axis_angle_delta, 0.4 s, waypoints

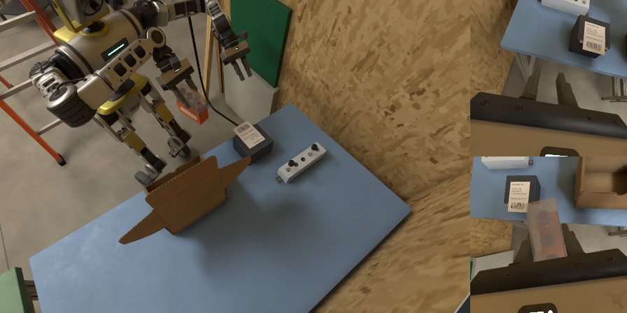R 466 -13 1082, 57 -6 -82, -10 -100 0, 44. L 513 266 1007, 69 -24 -68, -34 -94 0, 29. Base. Camera 893 -399 1656, -28 42 -86, 84 54 -1

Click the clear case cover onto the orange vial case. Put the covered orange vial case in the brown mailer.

right position: 0.0 0.0 0.1; gripper: 3.4
left position: 0.0 0.0 0.0
base: 1.0 0.0 -1.4
